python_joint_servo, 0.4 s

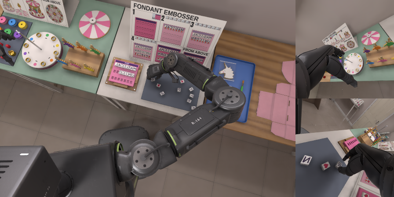R joints 83 73 -113 99 126 -48 -84, 415 -304 45, 0 1 -100, 7 100 1, 12, tips 13 22 104, 13 57 105, 6 36 62, -8 34 55, -18 33 50. L joints 132 54 -114 116 83 -70 62, 511 204 350, 0 0 -100, -100 0 0, 81, tips 13 10 103, 18 -89 104, 3 -90 105, -11 -90 102, -24 -88 86. Torso joints 781. Base. Camera 140 -239 909, 20 -2 -98, -17 -99 -1
right.servo_j([1.452, 1.282, -1.973, 1.736, 2.196, -0.837, -1.457])
right.gripper.move(0.012)
right.move_thumb(0.013, 0.022, 0.104)
right.move_index(0.013, 0.057, 0.105)
right.move_middle(0.006, 0.036, 0.062)
right.move_ring(-0.008, 0.034, 0.055)
right.move_little(-0.018, 0.033, 0.050)
left.servo_j([2.299, 0.950, -1.994, 2.021, 1.455, -1.230, 1.081])
left.gripper.move(0.081)
left.move_thumb(0.013, 0.010, 0.103)
left.move_index(0.018, -0.089, 0.104)
left.move_middle(0.003, -0.090, 0.105)
left.move_ring(-0.011, -0.090, 0.102)
left.move_little(-0.024, -0.088, 0.086)
torso.move(0.781)
base.move(0.000, 0.000, 0.000)

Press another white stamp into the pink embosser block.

right.servo_j([1.420, 1.256, -1.973, 1.710, 2.197, -0.818, -1.490])
right.move_index(0.012, 0.057, 0.105)
right.move_little(-0.017, 0.033, 0.050)
